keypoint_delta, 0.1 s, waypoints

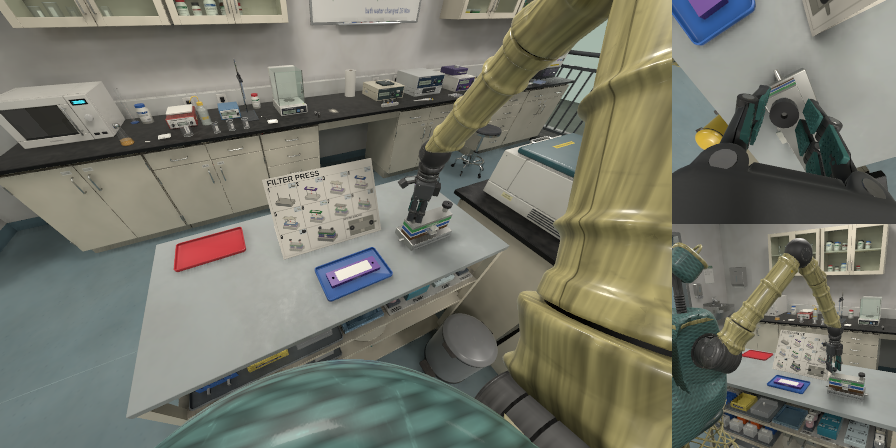R 289 536 613, 0 100 -1, 32 1 95, 46. Base. Head -14 44. Camera 688, 0 69 72, 100 0 0

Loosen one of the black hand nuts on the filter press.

R500500500518501536482501463 B500500500 E503500
